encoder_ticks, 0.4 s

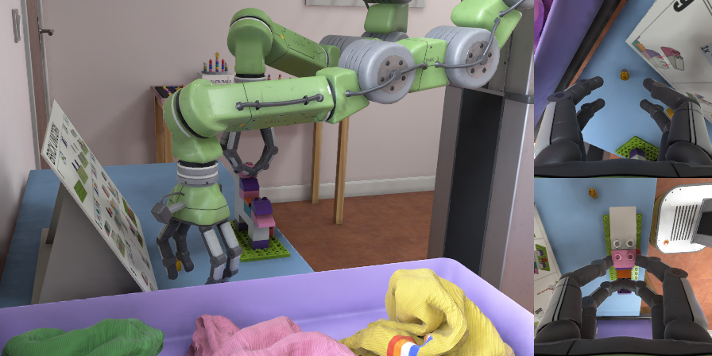R joints -28 -2 79 31 127 139 -23, 491 24 145, -1 -1 -100, -100 3 1, 25, tips 18 -18 146, 18 22 147, -18 5 141, -18 -5 141. L joints 6 35 37 16 147 106 -94, 650 256 52, 0 0 -100, 57 -82 0, 55, tips 18 35 146, 18 -35 147, -18 -36 146, -18 35 146. Torso joints 645. Base. Camera 849 1069 460, -34 -90 -29, -94 35 3
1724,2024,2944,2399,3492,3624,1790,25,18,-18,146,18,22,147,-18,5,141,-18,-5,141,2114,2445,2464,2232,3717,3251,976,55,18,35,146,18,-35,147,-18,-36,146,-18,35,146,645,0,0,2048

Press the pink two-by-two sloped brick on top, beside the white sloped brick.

1727,2022,2927,2409,3503,3611,1798,10,18,12,131,19,-22,121,-18,-20,126,-18,20,126,2114,2448,2461,2240,3711,3263,970,55,18,36,146,18,-35,147,-18,-36,146,-18,35,146,640,0,0,2048
